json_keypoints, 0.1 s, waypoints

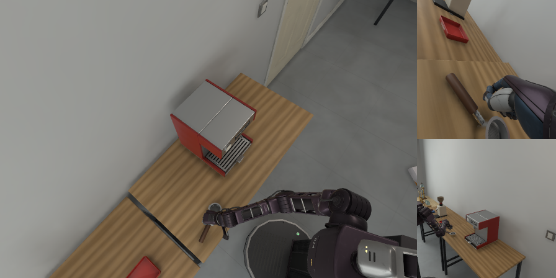R 517 -4 886, 0 0 -100, 99 17 0, 0, tips 25 64 80, 15 58 105, 5 30 59, -8 29 54, -17 29 51. Base. Camera 418 90 2134, 19 -39 -90, -94 -33 -6
{"arm": {"points": [517.4, -4.2, 1006.2, 507.3, -5.8, 886.2, 527.0, -2.4, 886.2], "thumb": [24.7, 64.3, 80.3], "index": [15.2, 57.8, 104.6], "middle": [4.5, 30.4, 59.0], "ring": [-7.8, 28.5, 54.4], "little": [-16.8, 28.7, 51.1]}, "base": [0.0, 0.0, 0.000]}

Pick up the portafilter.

{"arm": {"points": [523.2, 35.9, 998.9, 513.7, 35.4, 878.8, 533.7, 35.6, 878.9], "thumb": [23.6, 70.3, 73.9], "index": [16.4, 50.1, 103.5], "middle": [4.6, 29.9, 59.5], "ring": [-8.1, 28.0, 54.9], "little": [-15.9, 28.0, 51.8]}, "base": [0.3, 0.2, 0.000]}
